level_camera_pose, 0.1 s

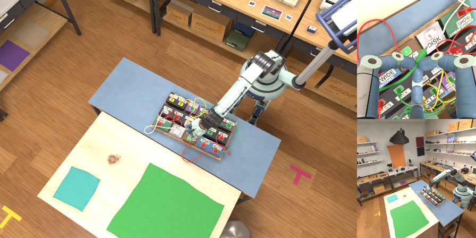R 96 1455 521, -39 92 5, -3 -6 100, 5, tips 0 -11 133, 11 6 129, -7 6 134. Base. Camera 1626, 2 92 38, 100 -2 0
R524864380461592505497494600005t500500500i500500500m500500500 B500500500

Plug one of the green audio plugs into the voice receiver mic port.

R524863380471596501507501600000t500516488i485491489m519487481
